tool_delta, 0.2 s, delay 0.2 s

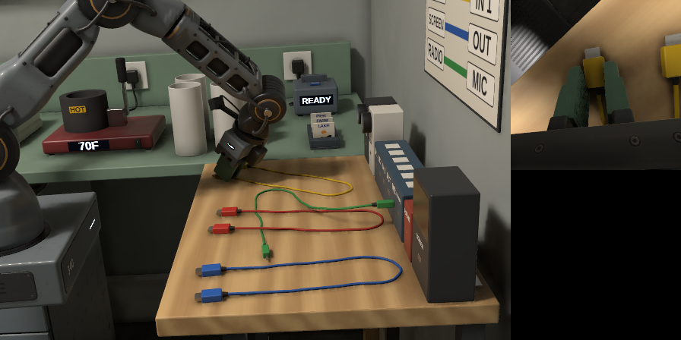R -85 421 1216, -48 82 32, 55 -1 84, 19. Camera 442, -2 33 94, 100 7 0

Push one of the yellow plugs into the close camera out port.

R509504479492500511482
